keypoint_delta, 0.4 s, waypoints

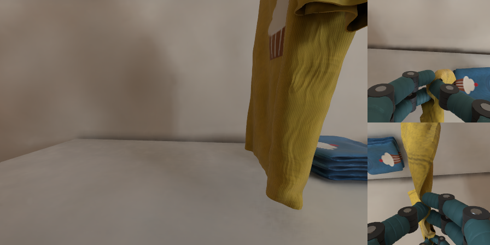R 146 -281 189, 5 83 55, -99 -1 11, 0, tips 0 -9 144, 12 1 146, -12 3 146. L 162 -283 346, 6 81 59, 99 0 -10, 0, tips 0 8 145, 12 -1 146, -12 -3 146. Base. Head 6 9. Camera 977, 0 15 99, 100 0 0

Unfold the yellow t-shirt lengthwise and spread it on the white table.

R498500500500499500500499500t500522487i500483490m500481489 L498500500505499500496499501t500477486i500517490m500518490 B500479499
